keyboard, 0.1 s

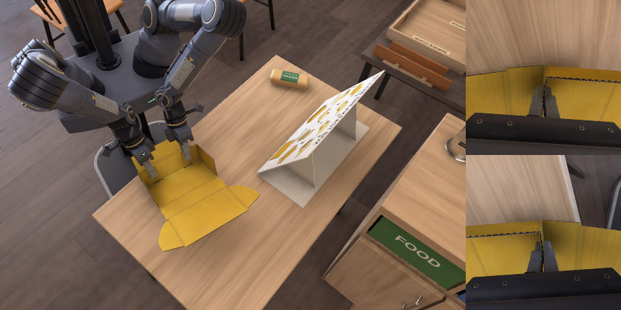R -260 1051 590, 31 88 -36, -48 47 74, 3. L -152 1051 659, 19 88 -43, 46 -47 -75, 2. Base. Camera 1086, 0 85 53, 100 0 0

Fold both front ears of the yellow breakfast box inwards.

R> d1 r1 s2 i3 j2 x2 L> d1 r1 s2 i3 j2 x2
